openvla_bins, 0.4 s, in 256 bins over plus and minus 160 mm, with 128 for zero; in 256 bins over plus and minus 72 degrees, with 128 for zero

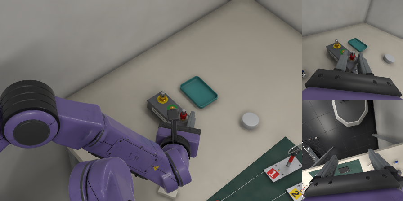R -75 247 845, -4 61 79, -55 -68 49, 94. L 77 40 1196, 18 -50 85, 98 18 -9, 32. Camera 1021, 4 -61 -79

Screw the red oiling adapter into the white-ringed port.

128 128 128 128 128 128 255 128 125 126 109 127 129 86
